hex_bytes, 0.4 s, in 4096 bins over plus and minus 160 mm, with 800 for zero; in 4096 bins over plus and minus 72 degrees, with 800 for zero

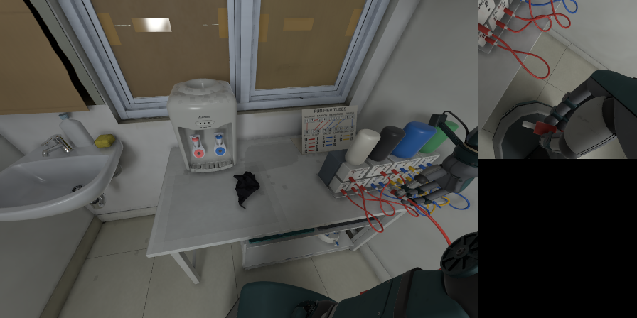R 428 345 247, -64 77 -1, 77 64 -6, 8, tips 14 32 125, 21 55 126, 4 55 126. Base. Camera 1397, 0 66 75, 100 0 0

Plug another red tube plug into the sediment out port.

961C1C5206E29E98A4FFF800800800800800800800800800800800800
